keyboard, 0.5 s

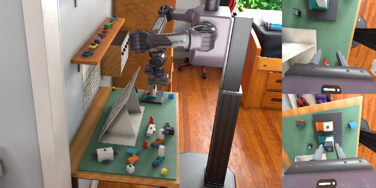R 113 830 1817, 0 100 0, 99 0 -16, 40. L 128 815 1647, 0 100 0, 99 0 -15, 51. Base. Camera 954, 2 45 89, 100 -4 0

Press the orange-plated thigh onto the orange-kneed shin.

R> a30 r32 w30 e1 x4
